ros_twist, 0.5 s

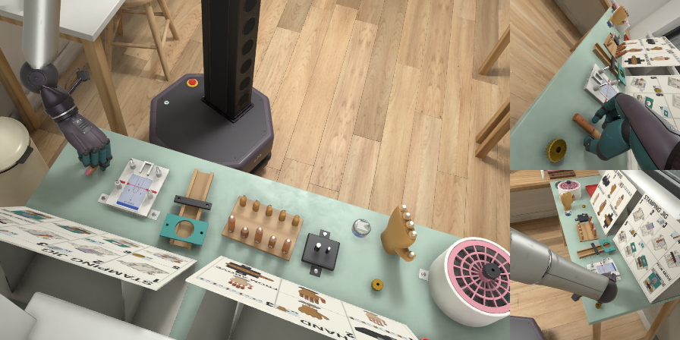R 605 186 15, 25 7 -97, -25 97 0, 15, tips 15 26 124, 15 69 126, 6 44 74, -10 40 66, -22 39 60. Base. Camera 848 812 942, -45 -30 -84, -64 76 7

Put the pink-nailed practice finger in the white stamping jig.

twist: {linear: {x: 0.000, y: 0.001, z: 0.005}, angular: {x: 0.00, y: 0.00, z: 0.00}}
gripper: {position: 0.005}
thumb: {thumb_x: 0.000, thumb_y: 0.015, thumb_z: 0.000}
index: {index_x: 0.002, index_y: -0.020, index_z: 0.000}
middle: {middle_x: 0.000, middle_y: 0.000, middle_z: 0.000}
ring: {ring_x: 0.000, ring_y: 0.000, ring_z: 0.000}
little: {little_x: 0.000, little_y: 0.000, little_z: 0.000}
cmd_vel: {linear: {x: 0.000, y: 0.000}, angular: {z: 0.000}}
